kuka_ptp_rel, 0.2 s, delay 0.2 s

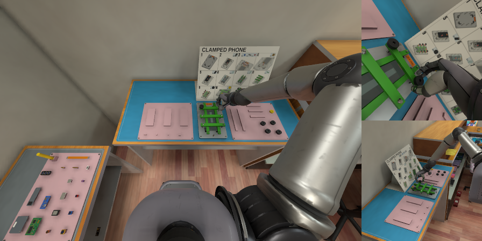R joints 132 27 3 103 3 4 -38, 542 -225 55, -2 1 -100, 98 19 -2, 28, tips 10 19 104, 20 59 106, 5 60 105, -8 36 47. Torso joints 830. Base. Head 0 59. Camera 119 -2 603, 52 0 -86, 0 -100 0

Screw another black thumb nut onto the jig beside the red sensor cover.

PTP_REL {A1 -9.58, A2 -0.02, A3 11.15, A4 -12.61, A5 -0.24, A6 -20.43, A7 -20.42}
GRIP(29.8)
SET_thumb({thumb_x 0.9, thumb_y -1.0, thumb_z 0.0})
SET_ring({ring_x 0.0, ring_y -0.9, ring_z 2.3})
